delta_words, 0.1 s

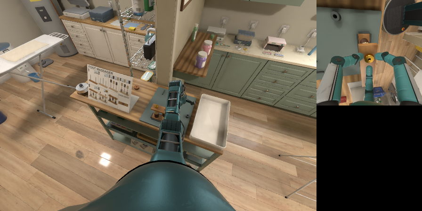R 108 720 506, -17 98 -13, -76 -21 -61, 34, tips 0 -25 152, 22 13 152, -22 13 152. Base. Camera 888, 0 79 61, 100 0 0

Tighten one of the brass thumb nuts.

R right 0 close 8t500503500i497498500m503498500 B500500500
